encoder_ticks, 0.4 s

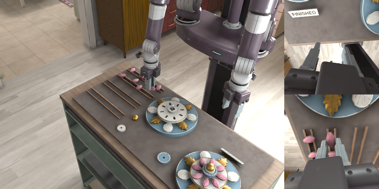R joints -13 26 46 93 -2 15 -83, 385 -114 959, -1 -1 -100, 99 13 -1, 21. L joints 21 15 32 121 1 12 -37, 316 285 1034, 0 0 -100, -27 -96 0, 54. Torso joints 854. Base. Camera 1132 648 1834, -51 -56 -66, -74 67 0
1897,2344,2572,3110,2027,2219,1107,21,2283,2215,2410,3427,2054,2187,1631,54,854,0,0,2048

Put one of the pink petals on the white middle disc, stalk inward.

1801,2336,2551,3100,2043,2259,1392,18,2283,2214,2410,3427,2056,2187,1630,54,854,0,0,2048
